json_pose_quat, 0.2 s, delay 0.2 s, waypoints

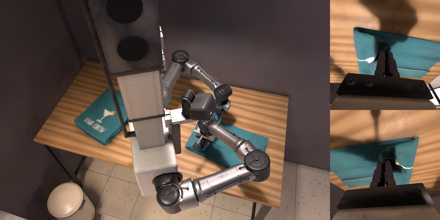R 280 104 126, 0 1 -100, -81 59 0, 6. L 408 278 125, 0 0 -100, 80 -60 0, 6. Base. Camera 19 -656 1450, 5 61 -79, 98 -16 -6
{"right": {"position": [0.280, 0.104, 0.126], "rotation": [0.004, -0.452, 0.892, 0.002], "gripper": 0.006}, "left": {"position": [0.408, 0.278, 0.125], "rotation": [0.001, 0.894, 0.448, -0.003], "gripper": 0.006}, "base": [0.000, 0.000, 0.000]}

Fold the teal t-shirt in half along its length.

{"right": {"position": [0.316, 0.078, 0.126], "rotation": [0.003, -0.448, 0.894, 0.001], "gripper": 0.004}, "left": {"position": [0.444, 0.252, 0.125], "rotation": [0.002, 0.896, 0.445, -0.002], "gripper": 0.003}}
